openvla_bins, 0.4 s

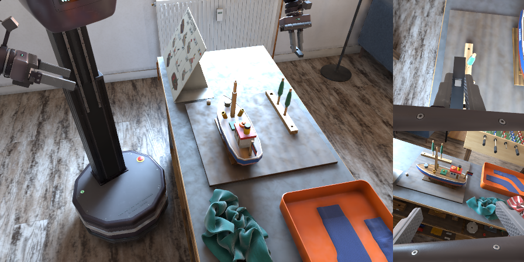R -323 -131 807, 83 20 52, 42 39 -82, 110. L 397 -326 1271, 14 98 17, -97 16 -16, 17. Base. Camera 945, -1 -72 -69

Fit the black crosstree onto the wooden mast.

128 128 128 128 128 128 255 96 142 110 127 95 95 0 128 128 128
